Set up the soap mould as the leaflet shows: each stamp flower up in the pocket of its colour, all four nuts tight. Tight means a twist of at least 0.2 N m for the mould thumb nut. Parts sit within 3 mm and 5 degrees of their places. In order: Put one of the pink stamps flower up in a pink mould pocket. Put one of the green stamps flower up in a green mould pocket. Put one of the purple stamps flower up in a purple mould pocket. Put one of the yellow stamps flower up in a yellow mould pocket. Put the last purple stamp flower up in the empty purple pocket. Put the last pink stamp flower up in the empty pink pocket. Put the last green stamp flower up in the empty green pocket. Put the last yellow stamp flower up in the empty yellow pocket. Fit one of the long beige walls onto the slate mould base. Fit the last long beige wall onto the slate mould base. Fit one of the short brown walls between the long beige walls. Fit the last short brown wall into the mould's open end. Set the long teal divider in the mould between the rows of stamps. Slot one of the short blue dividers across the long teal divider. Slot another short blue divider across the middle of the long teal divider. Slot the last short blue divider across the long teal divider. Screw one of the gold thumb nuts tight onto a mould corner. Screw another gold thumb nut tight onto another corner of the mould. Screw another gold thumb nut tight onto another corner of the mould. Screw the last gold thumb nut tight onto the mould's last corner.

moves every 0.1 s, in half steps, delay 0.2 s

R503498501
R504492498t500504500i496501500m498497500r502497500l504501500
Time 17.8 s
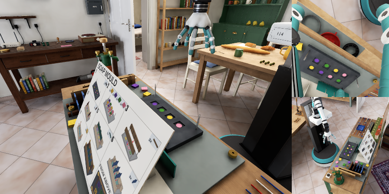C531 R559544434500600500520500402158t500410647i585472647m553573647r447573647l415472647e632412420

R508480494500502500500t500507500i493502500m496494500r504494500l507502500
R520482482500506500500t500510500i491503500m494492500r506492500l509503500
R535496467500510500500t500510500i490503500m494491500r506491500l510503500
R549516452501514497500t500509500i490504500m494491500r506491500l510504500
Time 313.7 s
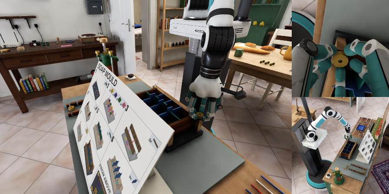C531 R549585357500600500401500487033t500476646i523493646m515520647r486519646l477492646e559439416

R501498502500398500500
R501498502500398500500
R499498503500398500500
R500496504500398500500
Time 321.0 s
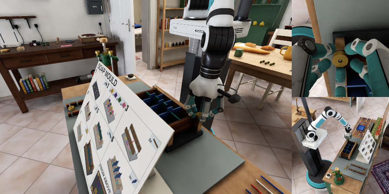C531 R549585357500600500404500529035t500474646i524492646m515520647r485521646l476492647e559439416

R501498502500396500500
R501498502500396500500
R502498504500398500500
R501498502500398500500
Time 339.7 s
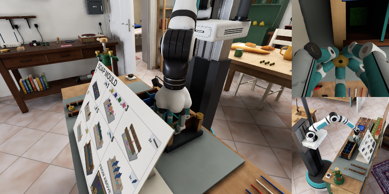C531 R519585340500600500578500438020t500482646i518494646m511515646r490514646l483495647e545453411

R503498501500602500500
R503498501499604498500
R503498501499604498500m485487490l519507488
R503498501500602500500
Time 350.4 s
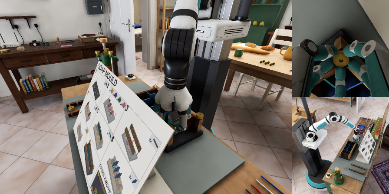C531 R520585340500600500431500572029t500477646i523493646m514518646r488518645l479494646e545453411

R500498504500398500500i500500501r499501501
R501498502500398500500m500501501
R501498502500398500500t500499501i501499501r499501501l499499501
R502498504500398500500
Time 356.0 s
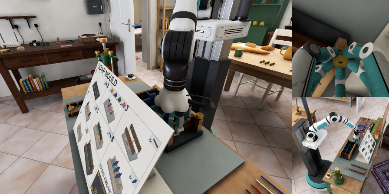C531 R519586340500600501403500526020t500482646i518495646m511515646r489514645l483495646e545454411

R503496501499602498500
R503496501499604498500
R503496501500604500500
R503496501500602500500
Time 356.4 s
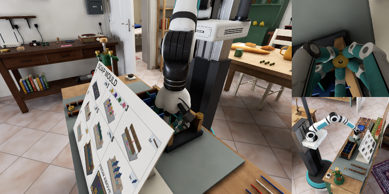C531 R519586340500600500441500581020t500482646i518495646m511515646r490514645l483495646e545454411

R503496501498584501500
R503496501498544501500
hold
hold
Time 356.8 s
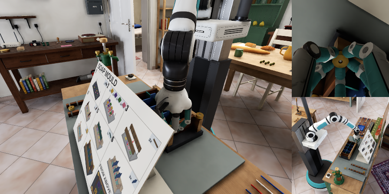C531 R520586340500600500505500600020t500482646i518495646m511514646r490514645l483495646e545453411

R501494502500496500500t500509495i486501493m490491493r508490493l515501492
R501494502500492500500t500504499i494501498m496496498r503496498l506500498
R503492501500484500500t500499500i501500500m501500500r500501500l500501500
R503492501500468500500m501500500r500501500l499500500
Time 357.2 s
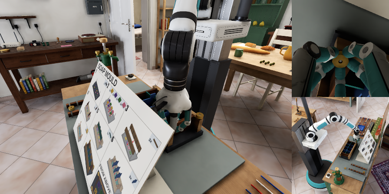C531 R519586340500600500504500600020t500482646i518494646m511515646r490514645l483495646e545453411

R501494502500438500500m500500499
R501494502500410500500t500499499i500499499m500500499r500501499l499500499
R501496502500398500500t500498499i501498499m501502499r499502499l497499499
R501498502500396500500t500496499i502498499m502502499r499503499l496499500
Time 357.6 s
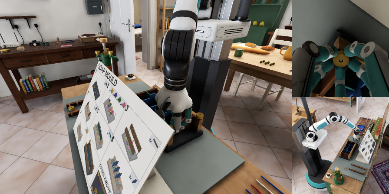C531 R520585340500600500470500595024t500480646i521495647m512516646r488515646l482495646e545453411

R501498502499396498500t500497500m502502499
R501498502499398498500
R499498503498398501500t500499501i501500501m501501501r499501501l498499501
R499498503498396501500r499501501
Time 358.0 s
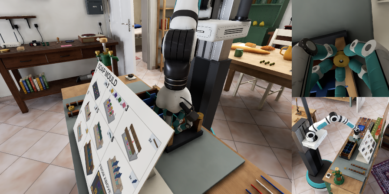C531 R520585340500600500411500546030t500476645i522493646m514519645r487518645l478494646e545453411

R502496504500396500500
R502496504500396500500l499499500
R501498502500396500500r499501500
R499498503500398500500i501500500m500501500
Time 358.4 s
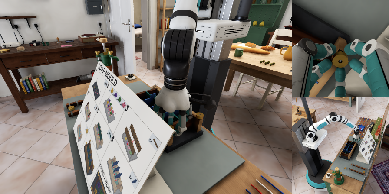C531 R520585340500600500408500460033t500476646i523493647m515520646r486519646l477493647e545453411

R500498504500398500500
R502498504500396500500
R501498502500396500500r500500501
R501498502500398500500t500499500
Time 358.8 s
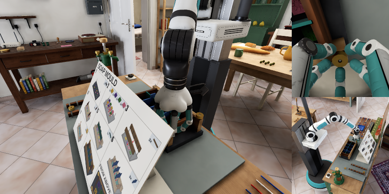C531 R520585340500600500463500407034t500476646i524493647m515520646r485520646l476493646e545453411

R501498502500398500500
R501496502498396501500
R502496504498396501500
R500496504500396500500
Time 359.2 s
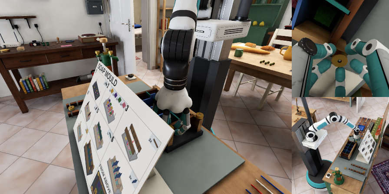C531 R520585340500600500530500405034t500475646i524493647m515520646r485520647l476493646e545453411

R499498503500396500500
R501498502500398500500
R501498502498398501500
R501498502498396501500
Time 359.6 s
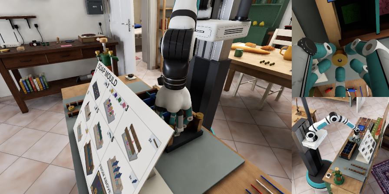C531 R520585340501600500593500463034t500475646i524493647m515520646r485520647l476493646e545453411

R502498504500396500500
R502498504500398500500
R501496502498398501500
R499496503498428501500
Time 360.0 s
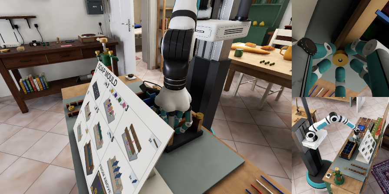C531 R520585340501600500592499539034t500475646i524493647m515520646r485520647l476493646e545453411

R502498504500470500500
R502498504
hold
hold
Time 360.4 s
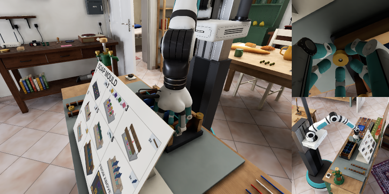C531 R520585340500600500574500567034t500475646i524493647m515520646r485520647l476493646e545453411

hold
R499498503500502500500t500502500i497500500m499498500r502497500l502500500
R499500503500506500500t500505500i495501500m497496500r504495500l504501500
R501502502500512500500t500509500m495493500l504501500
R501500502498524501500t500504500i495502500m497496500r504495499l505502500
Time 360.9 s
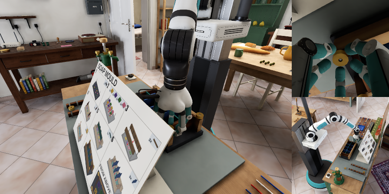C531 R520585340500600500576499565031t500476646i522493647m514519646r487518647l478493647e545453411

R501498502498556501500t500505500i495502500m497496500r503496499l505502500
R502498504500588500500t500499500i495502500m500500499r501499500l505502500
R502498504502600499500t500503499i496501498m497496498r502496498l503501499
R502500504500602500500t500508496i489504494m493490494r507490494l509503495
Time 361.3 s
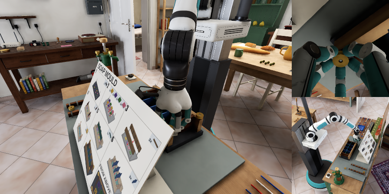C531 R519585340500600500595500530023t500480647i519494648m512516647r489515647l482494647e545453411

R502500504500604500500t500514492i484506489m489485490r510485489l515505490
R502498504500604500500t500514492i482507489m489485490r511484489l517505489
R502498504500604500500i483507489l516505490
R502496504500604500500
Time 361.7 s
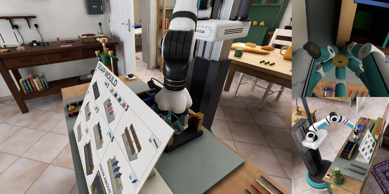C531 R519586340500600500589500454020t500481646i517494646m510515646r490514646l483494646e545453411

R502496504500602500500
R502496504500602500500i483506490m491485491
R502496504499604498500
R503496503499604498500
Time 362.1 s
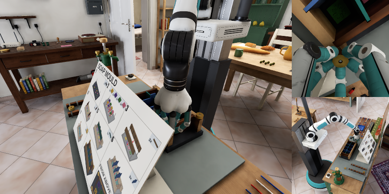C531 R519586340500600500521500402020t500481646i517494646m510515646r490514646l483494646e545453411

R503496503500604500500
R503496503500602500500
R503496503500602500500
R503496501500604500500
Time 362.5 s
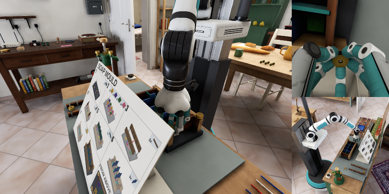C531 R519586340500600500446500416021t500481646i517494646m510515646r490514646l483495646e545453411

R503496501500604500500m492484490r510484489
R503496501499604498500
R503496501499604498500
R503496501500604500500i484508490m490486490r508482489l516502491
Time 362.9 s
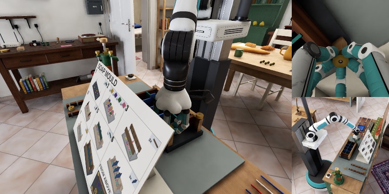C531 R519586340500600500402500479021t500481646i517492646m512514646r492516646l483497646e545454411

R503496501500604500500
R503496501498604501500i486513490m486489491r503479489l517497491
R503496501498604501500i487514490m485490491r502478489l517495491
R503496501500604500500i487516490m484492491r500477489l517493491
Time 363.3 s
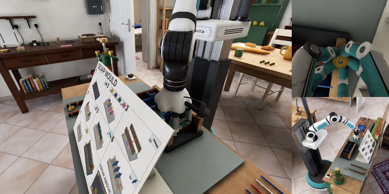C531 R519586340500600500411500545020t500482646i515489646m514511645r495517646l483500645e545454411

R503496501500604500500i488518490m483493492l517492492
R501496502500604500500i489520490m481494492l517490492
R500494500498580501500i489521490m479495491l517488492
R499496503498538501500m476496491
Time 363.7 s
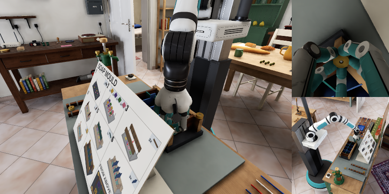C531 R520586340500600500474500597021t500483645i514488645m518509646r492516647l485495645e545454411

Rt500510495i491521491r502476488l515499493
Ri491514492m478498491r504475487l511508494
R502496504500500500500i492513493l511511494
Rt501510495i492512494l511512493
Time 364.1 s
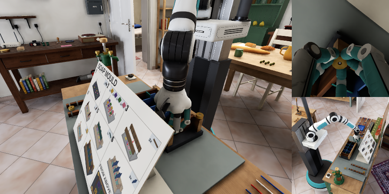C531 R519586339500600499483500598020t500484645i514496645m514509645r489518647l488487644e545454411

Rt501509495i492510494l511513492
hold
Rt501508495i492508494l510514492
R505498506t500505497i496505497m489497495r506486493l506506496
R506498508500502500500t500501500i500501500m499500500r500498500l501501500
Rt500499500i501500500m500501500r499500500l500499500
R506498508502502499500r499500500l499500500
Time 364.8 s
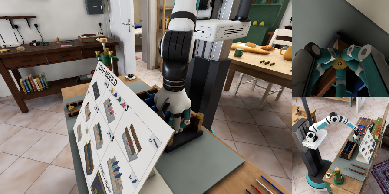C531 R519586339500600499483501599021t500484645i515496645m514510646r489519648l487488645e545454411

Rt500499499i500501499m499501499r498500499
Ri500501499m499502499r498501500l498501500
Rt500496500i503500499m500505500r496504500l495499500
Rt500494500i506499500m500508500r497502500l491501501
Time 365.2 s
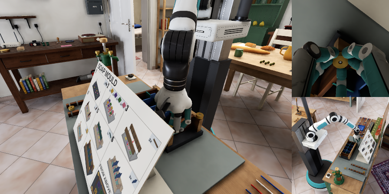C531 R519586340500600500484500599025t500482646i517495646m516511646r488520648l486487645e545454411

Rt500493501i507498500m500509500r498500499l491504501
Rt500496501i507498501m499506500l495505501
Ri503498501m499503501l498504501
Ri500499501
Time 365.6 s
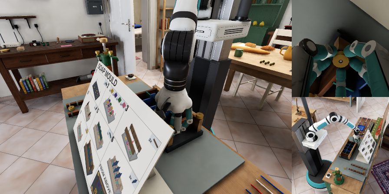C531 R520586340500600500484500599035t500475646i524493646m516520646r485521647l477490646e545454411

hold
hold
R501480502t500498500i501500500m501501500r499501500l498500500
R500462504500498500500t500495500i505498500m503504500r497504500l495499500
R495448513500492500500t500492500i508497500m505507500r495507500l491498500
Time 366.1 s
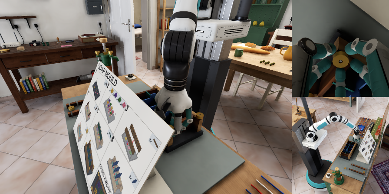C531 R519585340500600500484500599035t500475646i524492647m515521647r485521647l476492646e545453411

R487440525500484500500t500490500i510497500m506508500r494508500l490497500
R474444545500470500500
R464454562500458500500r497504500
R456468577500450500500m501502500
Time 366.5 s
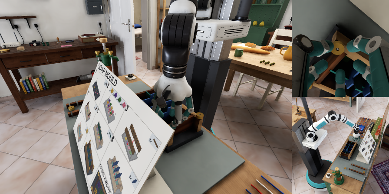C531 R517574344500600500475500597052t500466647i532490646m520527647r480527647l468490646e544443417

R452480583500446500500
R449490586500444500500
R449496586502444499500
R450500588502446499500
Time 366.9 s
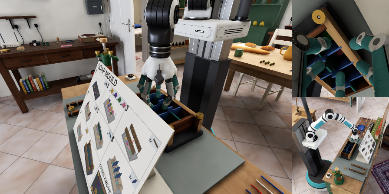C531 R507569360500600499440500580058t500463646i535489647m522530647r478530647l465489646e540434427

R448504589500446500500
R448508589501446502500
R450510588501446502500
R450512588500446500500
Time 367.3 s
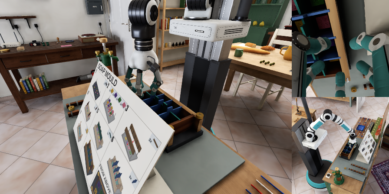C531 R496569379500600499413501549058t500463646i535489647m522530647r478530647l465489646e534429435

R448512589500446500500
R447514587501446502500
R449518586501446502500
R451520586501446502500
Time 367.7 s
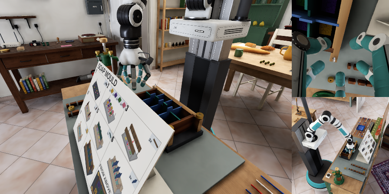C531 R484572398500600499401501510058t500463646i535489647m522530647r478530647l465489646e526428443

R451522586501446502500
R449524586500446500500
R451530586502448499500
R454536582501448502500
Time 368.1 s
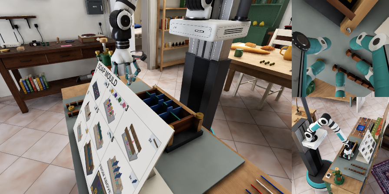C531 R472578419500600499406500465058t500463646i535489647m522530647r478530647l465489646e518430451

R457540574501448502500
R464544562501454502500
R473546547501464502500
R484542529501480502500
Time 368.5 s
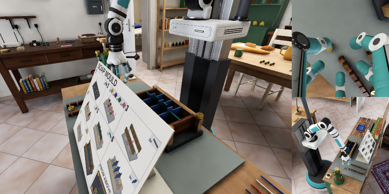C531 R463586433500600500424500435058t500463646i535489647m522530647r478530647l465489646e508436457

R493534514
R501518506500498500500
R501504502
hold
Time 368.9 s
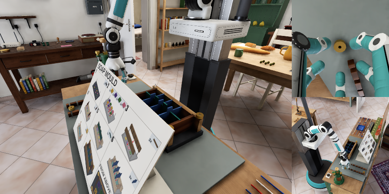C531 R460595439500600500433500426058t500463646i535489647m522530647r478530647l465489646e504442458

hold
R501512502t500501500i498500500m499498500r501498500l501500500
R501528502t500505500i495501500m497495500r503495500l505501500
R501538502t500508500i492502500m495493500r505493500l508502500
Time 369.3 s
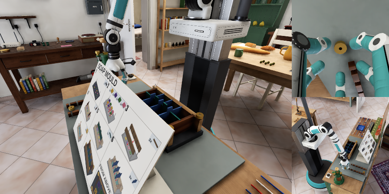C531 R460597439500600500433500426057t500463646i534489647m521529647r479529647l465489646e503443458

R503538501t500511500i490503500m494491500r507491500l510503500
R503530501t500511500i489504500m493491500r507491500l511504500
R501520502t500512500i488504500m493490500r507490500l511504500
R501508502t500507500i493502500m496495500r504495500l507502500
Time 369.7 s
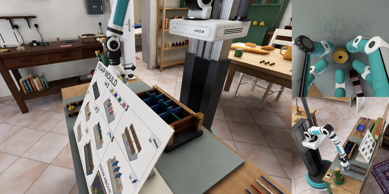C531 R460605439500600500433500426034t500476647i524492647m515520647r485520647l476492647e500449456

Rt500504498i493502497m496494497r505494497l507502497
Rt500508495i488504493m492489493r508489493l512504493
Rt500513493i483506490m488484489r512484489l518506490
Rt500512494m489485490r510486491l516506491
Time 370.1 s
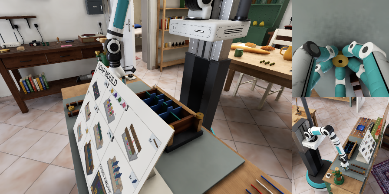C531 R460605439500600500433500426022t500481645i517494646m511515646r489515646l482494645e499450456

hold
hold
Ri485504492
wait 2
R501482502
R503464501
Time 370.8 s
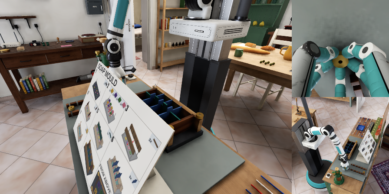C531 R460605439500600500433500426021t500482645i517495645m511515646r489514646l483494645e499450456

R506440499500494500500
R511424500500486500500
R520416495500466500500
R533418490500444500500
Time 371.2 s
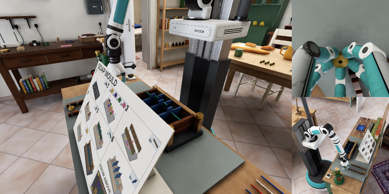C531 R460596438500600500435500424021t500482645i517495645m511515646r489514646l483494645e505441458

R543430487500430500500
R549446487500424500500
R553462485502420499500l514507492
R556472484502416499500
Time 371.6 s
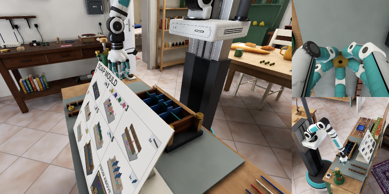C531 R469579436499600500481499402021t500482645i517495645m511515646r489514646l483494645e516428459

R558482483500416500500
R558488483499416498500
R558492483499414498500
R558494483500414500500
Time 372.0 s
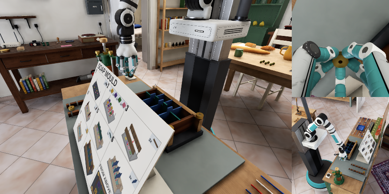C531 R480575432499600500536500407021t500482645i517495645m511515646r489515646l483494646e524422457

R558498483500416500500
R559500485500416500500i485503491m488486490
R557502485499416498500
R556504484499414498500
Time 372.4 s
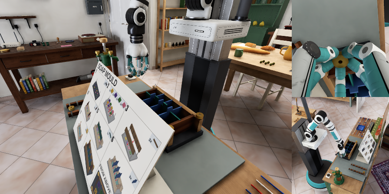C531 R495574427499600500589501455021t500482645i517494645m511515646r489515646l483494646e530420454

R554508484500414500500
R553510485500418500500
R545510488499428498500
R535510491499440498500
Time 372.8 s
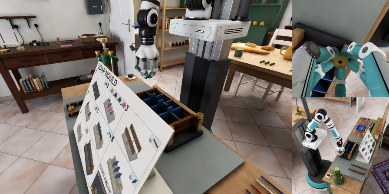C531 R505576424499600501599500510021t500482645i517494645m511515646r489515646l482494646e534419450

R524512496498458501500
R516512497498476501500
R509508500499488498500
hold
